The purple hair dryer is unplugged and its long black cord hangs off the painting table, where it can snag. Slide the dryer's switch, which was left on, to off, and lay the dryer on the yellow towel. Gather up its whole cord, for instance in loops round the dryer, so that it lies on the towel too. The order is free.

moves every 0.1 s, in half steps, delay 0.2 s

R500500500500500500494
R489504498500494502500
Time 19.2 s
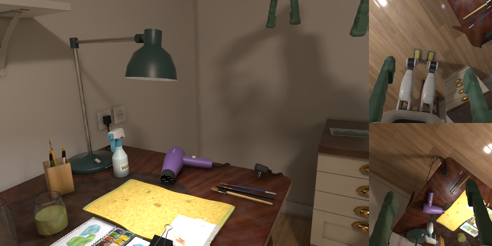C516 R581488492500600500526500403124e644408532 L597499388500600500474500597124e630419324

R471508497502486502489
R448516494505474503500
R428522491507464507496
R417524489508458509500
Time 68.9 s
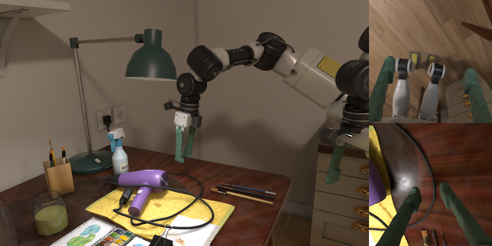C516 R493597473486599504549504587035e570510500 L591584387509600502474500597124e606503316

R491542508497492494500
R496534503499498494493
R500526500501500494500
R500518500499500496500e489520498
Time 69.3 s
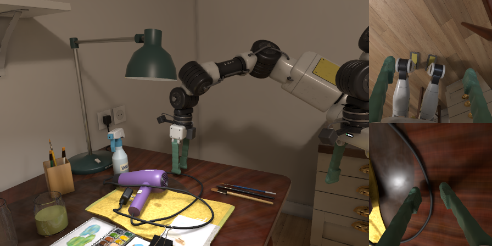C516 R491607475490600501542503591035e566516499 L591584387509600502474500597124e607503316

R500514500
R497512496498500500481
hold
R494512491
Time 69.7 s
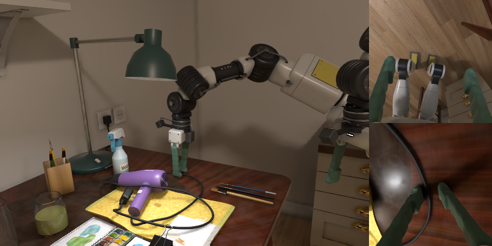C516 R491609476493600502542501591027e565518497 L591584387508600502474500597124e606504316

hold
hold
R495508493498500500497
hold
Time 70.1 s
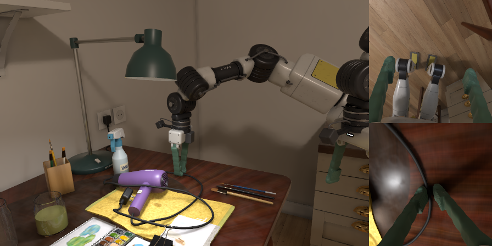C516 R491610476493600502542501591011e565518497 L591584387508600502474500597124e606504316

R497508496498500502503
hold
hold
hold
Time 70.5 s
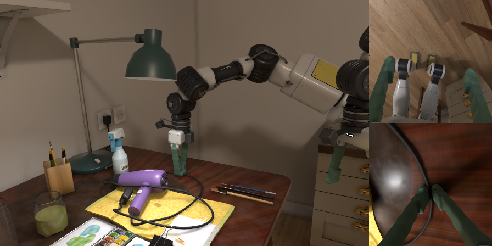C516 R491610475493600501542502591009e565518498 L591584387508600502474500597124e607504316

R498502500500500500500
hold
hold
hold
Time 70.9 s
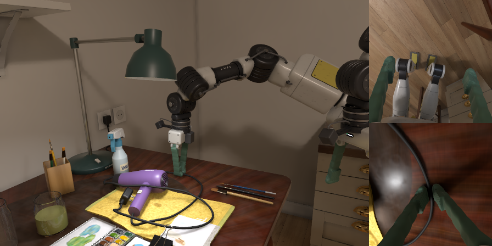C516 R491610475493600502542501591009e565518497 L591584387509600502474500597124e606504316

hold
R498504500
R498508500500500500491
hold
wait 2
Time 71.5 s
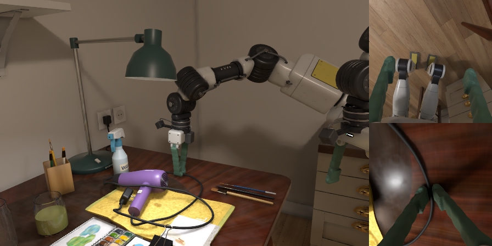C516 R491610476493600502542501591007e564518497 L591584387508600502474500597124e607504316

hold
hold
hold
hold
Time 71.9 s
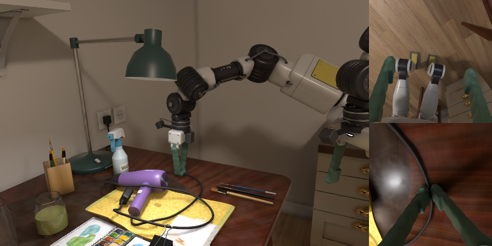C516 R491610476494600502542501591004e564518497 L591584387508600502474500597124e607504316

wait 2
R496496488497502507500
R497482478496504511500
R499466466496506513500
R498454450494508515500
R499456433494510515500
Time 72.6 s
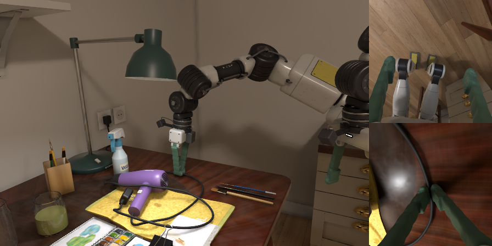C516 R490607472487599500544506590004e567516500 L591584387509600502474500597124e607504316

R504464422494512513500e505488495
R512478413492514513500
R520492412492514511500
R527506415494510511500
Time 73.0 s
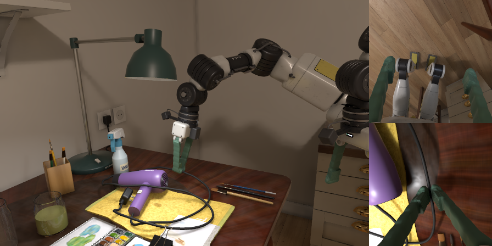C516 R491599456477597497551515585004e568513500 L591584387509600502474500597124e607504316

R528518423495508509500e490510485
R526526435497506507500e482524489
R523530452e478534491
R515524469498502502500e481534495
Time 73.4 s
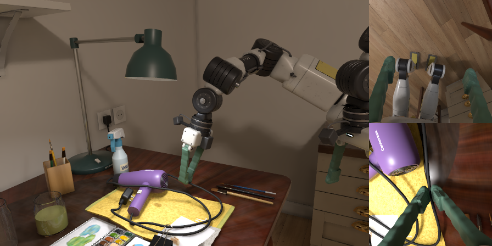C516 R497602439470595496555521581004e566514497 L591584387509600502474500597124e607504316

R509516482500500502500e485528496
R503506493
hold
R500502500
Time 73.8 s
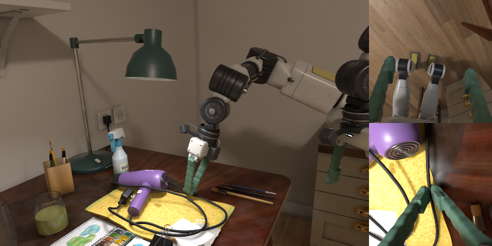C516 R499605435468595496555521580004e563520496 L591584387509600502474500597124e607503316

hold
R500500500
hold
R500500500500500500510
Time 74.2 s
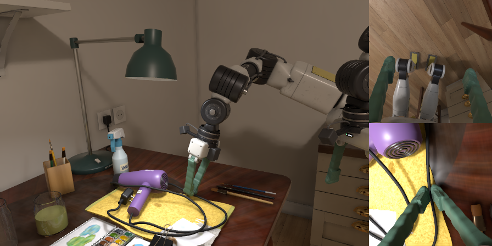C516 R499606435468595496555521580004e563520496 L591584387509600502474500597124e606503316

R500500500
R500500500500500500522
R500498500
hold
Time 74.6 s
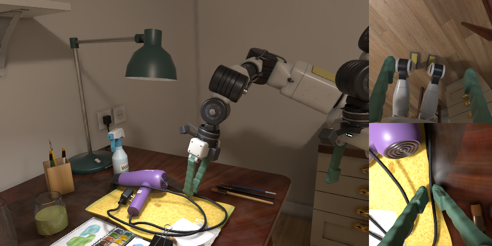C516 R499606435468595496555521580021e563520496 L591584387509600502474500597124e606503316

R500498500498500500500
R502494500
R504488499
R506478499
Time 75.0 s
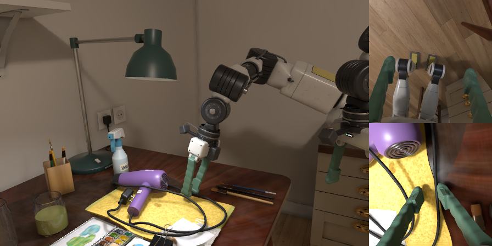C516 R499605435468595496555522580026e564519497 L591584387509600502474500597124e606503316

R510468500
R514458502498500500500e519468505
R516452501e525458506
R522452500e521466507
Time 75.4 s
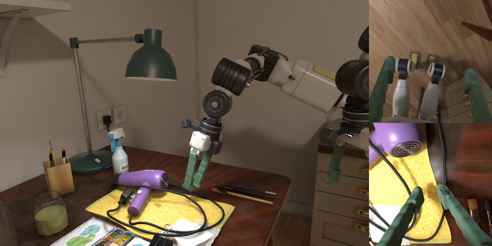C516 R501599435468595495555523580026e566515498 L591584387509600502474500597124e606504316

R528452496498500500500
R539454488e523468506
R553452479496500499500e533454503
R568452471496500499500
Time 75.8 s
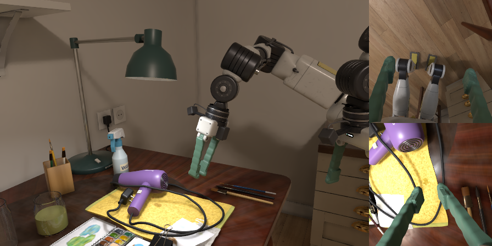C516 R507588434467594494555525580026e571508499 L591584387509600502474500597124e606504316

R576454468496500499500
R576456468496500499500
R574456468494500499500
R564462472
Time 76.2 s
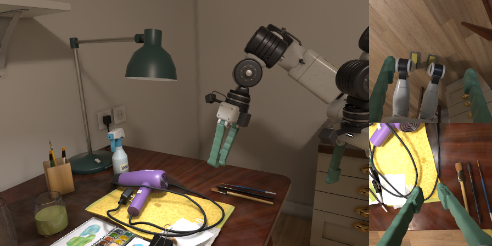C516 R523578427467594490555527579026e578500500 L591584387509600502474500597124e606504316

R551470478496500499500
R532482485
R513492494
R502500498500500500500
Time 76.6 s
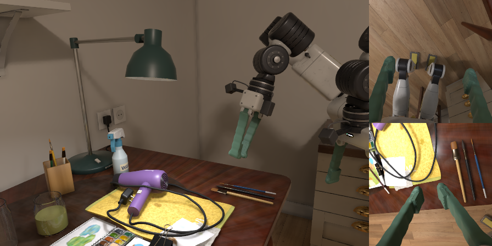C516 R534572422467594488555530578026e582495501 L591584387509600502474500597124e606504316

hold
hold
R486508512502500498500e505498503
R470518525e507496507
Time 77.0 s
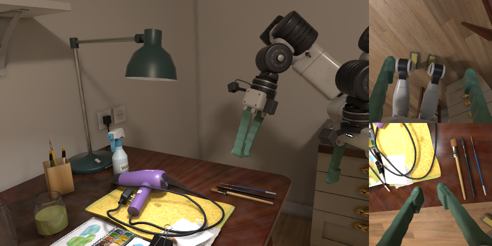C516 R534572422467594488555530578026e582495501 L591584387509600502474500597124e607504316

R451528538504500497500
R441536548504500497500
R434542553505498495500
R430542556505498495497
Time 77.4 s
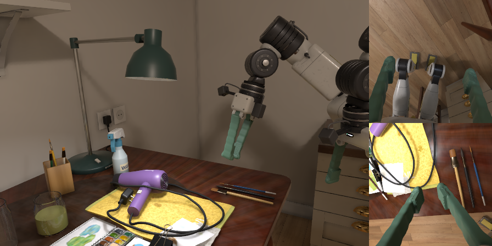C516 R525577429469595490556527579026e581497502 L591584387508600502474500597124e606504316

R431542551506500497500
R435542549506500497500
R440542540505500495500
R444544531503500493500
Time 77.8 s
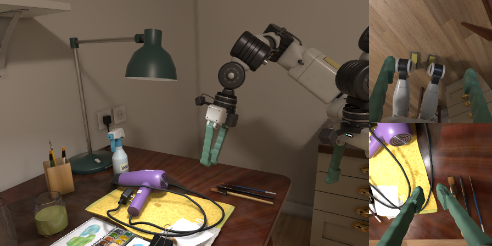C516 R510586441473596493556521580023e577502503 L591584387508600502474500597124e607504316

R449546524503500493500e469534481
R453544520503502495500e465544483
R462536514501502496500e467542485
R473524510e479530493
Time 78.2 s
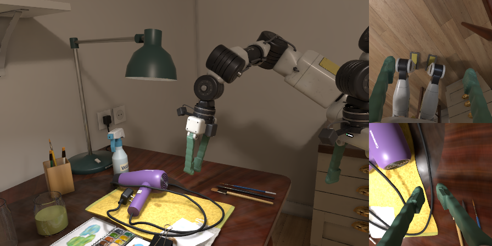C516 R499596447479598496557516580023e570509498 L591584387509600502474500597124e607504316

R487512506500500500500e490516500
hold
hold
hold
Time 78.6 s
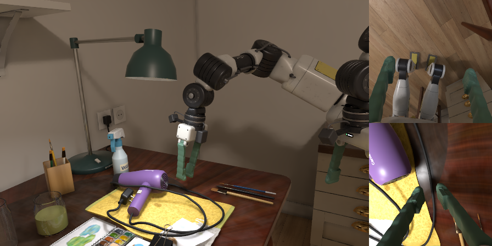C516 R496599448480598495558516580023e567514498 L591584387509600502474500597124e607503316

R500514500502498498500e491514495
R500528498503498495500e481532493
R497540496503498493500e472550490
R497540496503498491500e472554488
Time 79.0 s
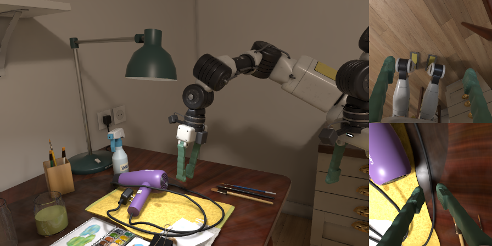C516 R496602448481598496557514581023e565517497 L591584387509600502474500597124e607504316

R500536500503498491500e474554488
R500526500503498493484e481544493
R502516502
R502510500
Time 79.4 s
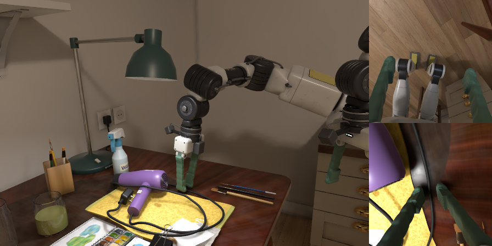C516 R495609448487599498557509582023e560527495 L591584387509600502474500597124e607503316

R499508496500500500482
hold
hold
hold
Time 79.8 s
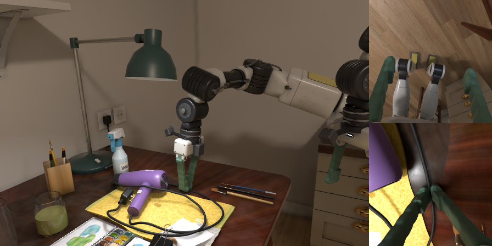C516 R496610448488599499557508582003e559528494 L591584387509600502474500597124e607504316

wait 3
R498502498
R497498496498500502500
R497490496499500504500
R498484498499502504500e509480507
R500482500497500505500e512476510
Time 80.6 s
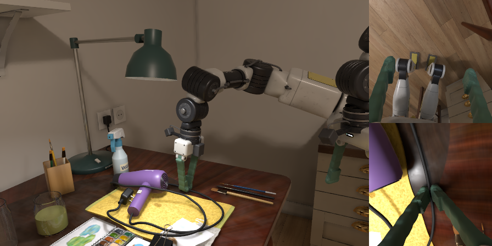C516 R495609447487599498557509582003e560528495 L591584387509600502474500597124e607504316

R500488500
hold
hold
hold
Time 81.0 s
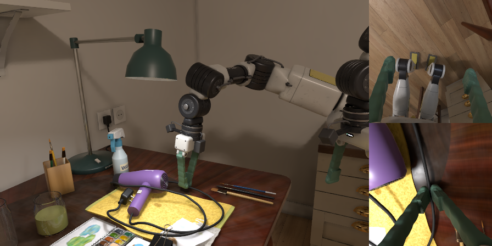C516 R495607447484599497556512582003e561525496 L591584387509600502474500597124e607504316

hold
R499494494499500504500
R496492488495502507500e508490513
R495490483495502507500e507488507
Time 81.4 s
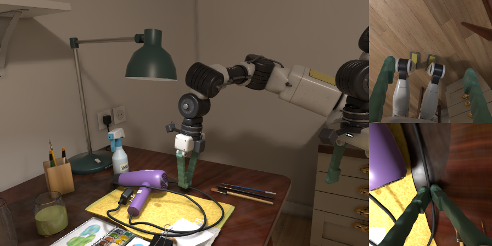C516 R495606447483599496556512582003e561525497 L591584387509600502474500597124e607504316

R493490479495500507500e506484497
R492496473497502507500e502486489
R491500471495502507500e501492492
R494504475495502505500e497502494
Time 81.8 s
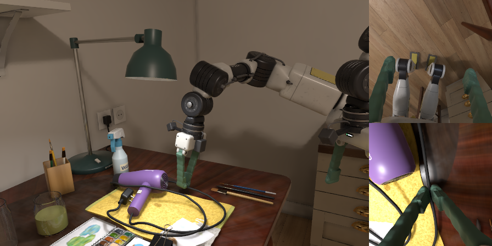C516 R494605443478597494557518580003e563522497 L591584387509600502474500597124e607504316

R495508479494502503500
R495510483496502503500
R496508486
R496506490498502500500
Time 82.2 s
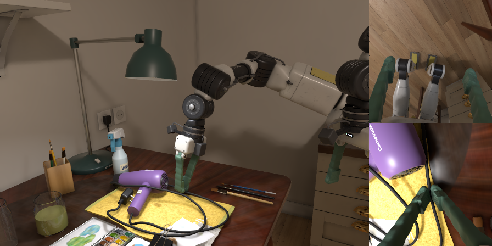C516 R492606438476597491557522579003e562522496 L591584387509600502474500597124e606503316

R499506494
R500504498
hold
hold
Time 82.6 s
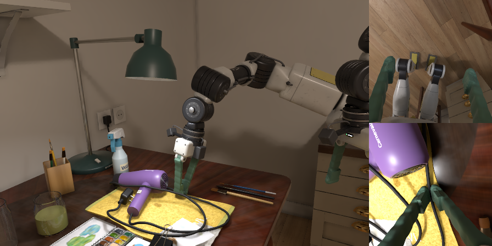C516 R492607436475596490558523578003e561523495 L591584387509600502474500597124e606503316

R500500500500496500500
R500502500500492502500
R500502500500488502500e499508508
R500502500502486502510
R500502500502488500506
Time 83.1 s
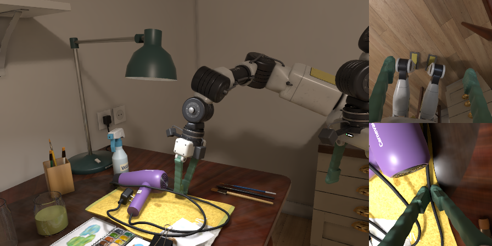C516 R492607436475596490555523581003e561524496 L591584387509600502474500597124e606504316

R500500498500490500509
hold
R500500502500498502503
R500498500
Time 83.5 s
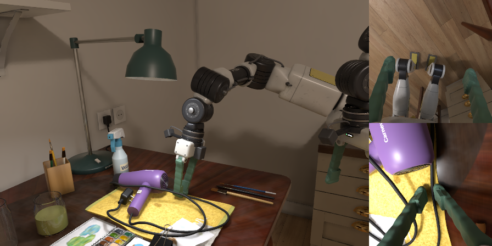C516 R492608436476596488548522585010e561524496 L591584387509600502474500597124e607504316

hold
R500498500
R500494500
R502484502498500500500
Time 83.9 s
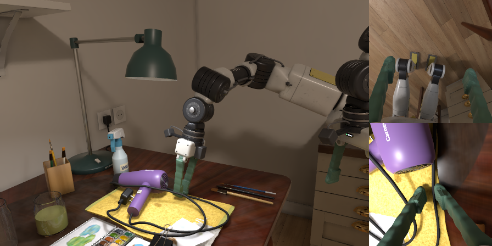C516 R492607436475596488547523585016e562524497 L591584387509600502474500597124e607504316

R504472501
R504464501
R506460499498500500509
R510466488501496506500
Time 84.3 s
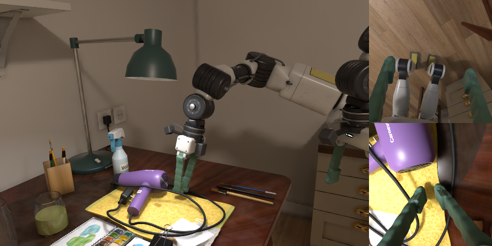C516 R492603437475596487547523585016e563521497 L591584387509600502474500597124e606504316

R517472477504490512517
R520476462507486519500
R523480456510484523505e505486495
R524484460509484521500
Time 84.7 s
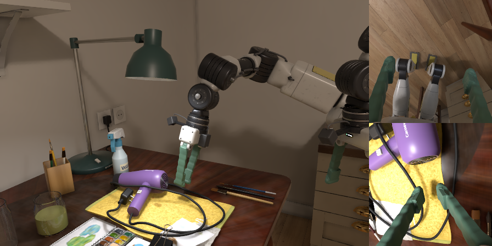C516 R495596433470595488542525587033e565517498 L591584387509600502474500597124e606504316

R517490469506488515500
R509494482503494508500
R503498493500498502500
hold
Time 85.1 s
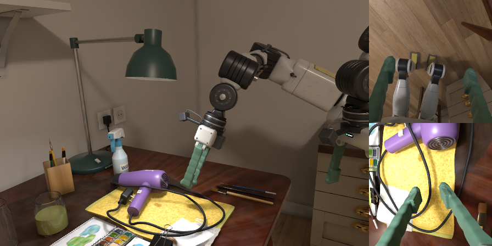C516 R499593426458590490530524592034e566515496 L591584387509600502474500597124e606504316

hold
R493498519500498500495
R486496541500498500491
R476494567500498500500
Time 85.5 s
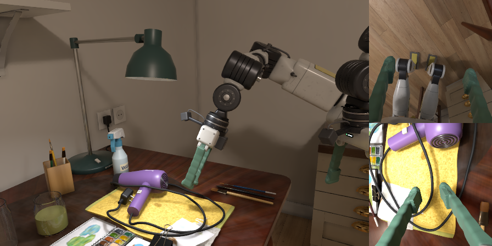C516 R499593425458590489529525593034e566515498 L591584387509600502474500597124e606504316

R470492582502496500497
R468490590502496498500e517514554
R464490591502496500500e516516550
R459496586502496500500e512514537
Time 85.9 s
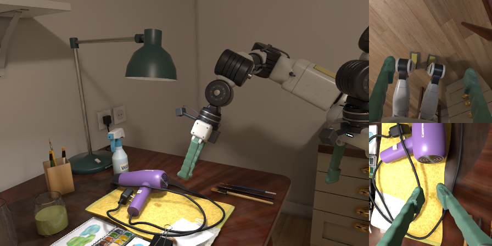C516 R494592440458590489526524593022e570516508 L591584387509600502474500597124e606504316

R453502574504494499500
R444510557504494497500
R436518545504494497500
R433522537504494499500
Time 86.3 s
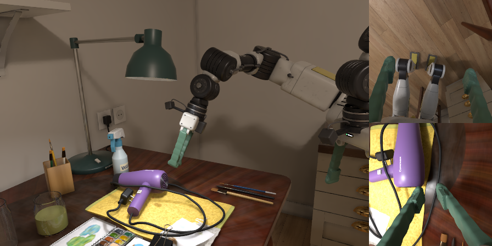C516 R485591457460591489523522595022e571519512 L591584387509600502474500597124e607504316

R434522533504492499500
R446516527504494499500
R460512518
R481506509502498502500
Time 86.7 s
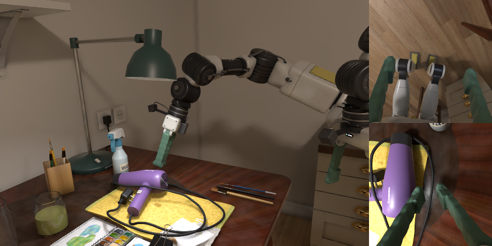C516 R471595465463592489518519596022e566521505 L591584387509600502474500597124e607504316

hold
R500500500
hold
R498502500
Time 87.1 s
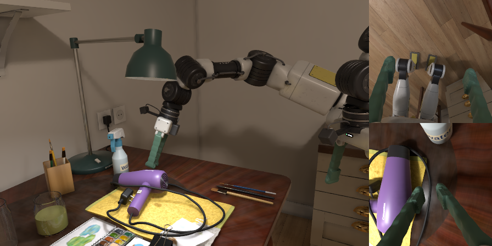C516 R468597467463592489517518597022e565522503 L591584387509600502474500597124e607504316

R493512497498504500500
R487524496498506498500
R481534495500506498500
R479540493502508498500
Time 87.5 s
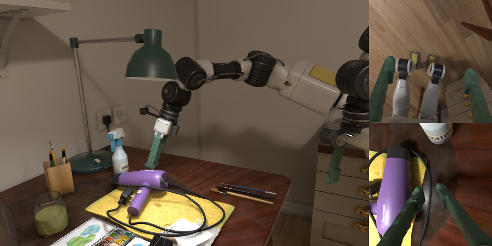C516 R466599467463592489519519596022e564523502 L591584387509600502474500597124e607504316

R485538494
R491530495504504499496e487520484
R496522499506502499500e488522486
R500520498508502499478e488522488
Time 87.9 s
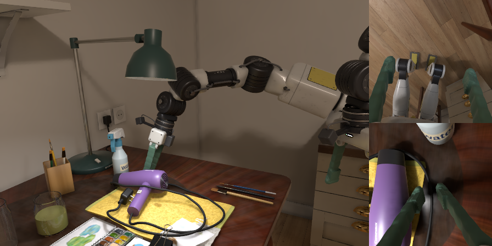C516 R463607466464593492523517596022e560528497 L591584387509600502474500597124e607504316

R500512500e493516493
hold
hold
R500504498
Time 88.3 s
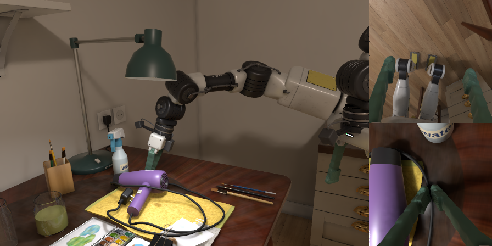C516 R463609466464593496524514596002e559531495 L591584387509600502474500597124e606504316

hold
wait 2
R500500498498498500500
R500494500496498501500
R500486502492498501500
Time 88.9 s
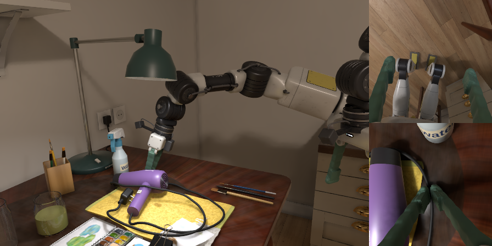C516 R463609466464593495524514596002e559531495 L591584387509600502474500597124e607504316

R502482502492500501500
R500482502494500503500
R500490500
R500496502498500500500
